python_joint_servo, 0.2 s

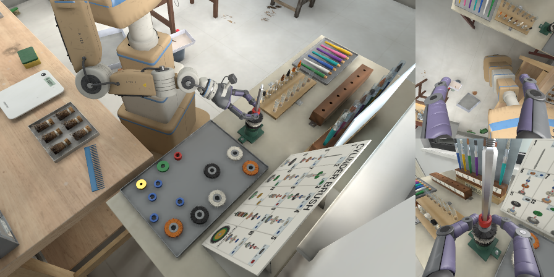R joints 12 27 -28 96 -1 -31 123, 560 -245 129, 89 19 -41, 21 -98 0, 21, tips 0 -18 145, 0 19 146. L joints 148 -1 -146 66 -78 73 -137, 421 213 479, 0 0 -100, 0 -100 0, 126, tips 0 75 146, 0 -74 147. Torso joints 575. Base. Camera 622 -822 804, -20 51 -83, 93 37 1
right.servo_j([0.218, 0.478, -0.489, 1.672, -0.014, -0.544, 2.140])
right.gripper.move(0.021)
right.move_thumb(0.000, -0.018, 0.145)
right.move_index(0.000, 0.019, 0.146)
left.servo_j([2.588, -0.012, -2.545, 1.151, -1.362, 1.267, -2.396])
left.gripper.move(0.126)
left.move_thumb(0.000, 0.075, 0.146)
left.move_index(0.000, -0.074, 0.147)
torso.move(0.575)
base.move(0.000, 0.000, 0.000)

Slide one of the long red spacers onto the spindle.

right.servo_j([0.211, 0.463, -0.497, 1.629, 0.007, -0.503, 2.120])
right.gripper.move(0.006)
right.move_thumb(0.000, -0.014, 0.144)
right.move_index(0.000, 0.013, 0.144)
